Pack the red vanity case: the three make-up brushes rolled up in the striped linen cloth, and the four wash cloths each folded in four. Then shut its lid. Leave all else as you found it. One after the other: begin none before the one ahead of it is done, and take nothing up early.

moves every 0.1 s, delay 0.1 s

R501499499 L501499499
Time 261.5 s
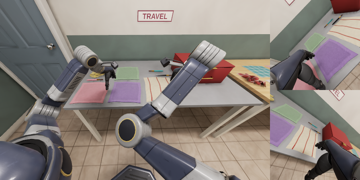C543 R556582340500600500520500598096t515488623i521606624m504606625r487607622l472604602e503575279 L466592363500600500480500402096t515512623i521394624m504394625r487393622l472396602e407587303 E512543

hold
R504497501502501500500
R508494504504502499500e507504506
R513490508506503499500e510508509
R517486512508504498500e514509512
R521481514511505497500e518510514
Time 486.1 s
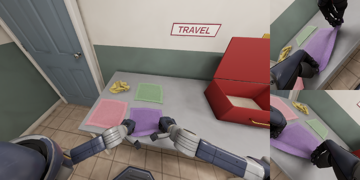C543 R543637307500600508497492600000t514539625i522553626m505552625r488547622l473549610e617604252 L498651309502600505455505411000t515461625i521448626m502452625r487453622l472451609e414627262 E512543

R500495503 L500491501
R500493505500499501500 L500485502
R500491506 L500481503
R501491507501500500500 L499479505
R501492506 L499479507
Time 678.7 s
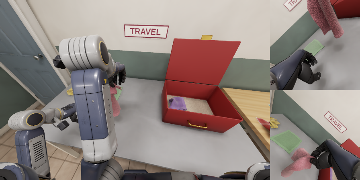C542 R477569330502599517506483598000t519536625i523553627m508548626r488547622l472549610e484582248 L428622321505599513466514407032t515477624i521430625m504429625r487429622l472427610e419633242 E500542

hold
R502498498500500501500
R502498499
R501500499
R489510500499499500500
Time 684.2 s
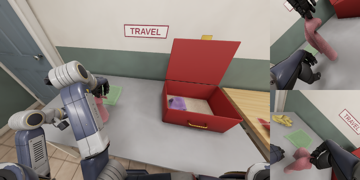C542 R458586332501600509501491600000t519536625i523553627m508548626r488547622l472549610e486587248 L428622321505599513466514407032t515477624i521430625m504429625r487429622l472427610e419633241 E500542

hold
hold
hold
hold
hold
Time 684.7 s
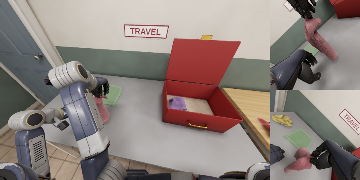C542 R458586332501600509501491600000t519536625i523553627m508548626r488547622l472549610e486587248 L428622321505599513466514407032t515477624i521430625m504429625r487429622l472427610e419633241 E500542

hold
hold
hold
hold
R504505499e500501497
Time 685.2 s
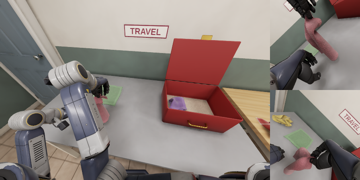C542 R458586332501600509501491600000t519536625i523553627m508548626r488547622l472549610e486587248 L428622321505599513466514407032t515477624i521430625m504429625r487429622l472427610e419633241 E500542

R506511501499500500500
R510514501
R514514502499500501500
R518511502498500501500
R521508502
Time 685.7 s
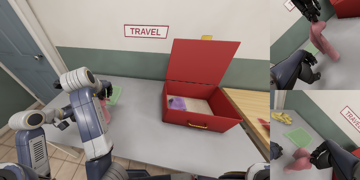C542 R462593333500600507501493600000t519536625i523553627m508548625r488547622l472549610e487592247 L428622321505599513466514407032t515477624i521430625m504429625r487429622l472427610e419633241 E500542

R524508501
R525507501499500500500
R523508501
R522510501e503507499
R521512501
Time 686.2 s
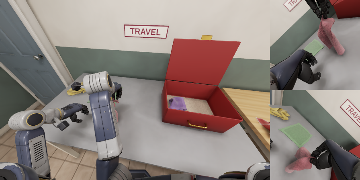C542 R475598334500600505501495600000t519536625i523553627m508548625r488547622l472549610e489598247 L428622321505599513466514407032t515477624i521430625m504429625r487429622l472427610e419633241 E500542

R519512500499500500500
R520513499
R520514500
R519515500
R518515500499500500500
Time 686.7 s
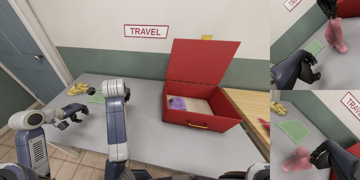C542 R485606335500600504501496600000t519536625i523553627m508548625r488547622l472549610e493604246 L428622321505599513466514407032t515477624i521430625m504429625r487429622l472427610e419633241 E500542

R518515499
R518515499
R518515499e507510497
R518515499e506509497
R518516499499500500500
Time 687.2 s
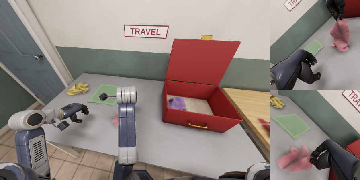C542 R495615335500600503501497600000t519536625i523553627m508548625r488547622l472549610e497610245 L427622321505599513466514407032t515477624i521430625m504429625r487429622l472427610e419633241 E500542

R518516499
R517516499
R517517499
R517517499
R517517499
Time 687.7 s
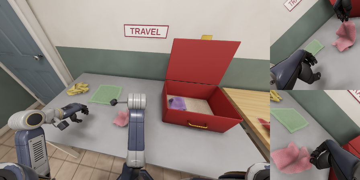C542 R504624335500600502501498600000t519536625i523553627m508548625r488547622l472549610e502617244 L427622321505599513466514407032t515477624i521430625m504429625r487429622l472427610e419633241 E500542

R517516499
R516516499
R516517499e510508496
R516518499
R515518499
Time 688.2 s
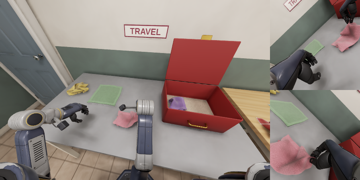C542 R513634335500600502501498600000t519536625i523553627m508548625r488547622l472549610e509623242 L427622321505599513466514407032t515477624i521430625m504429625r487429622l472427610e419633241 E500542

R515518499
R514519499
R512519499
R509515499
R506510499
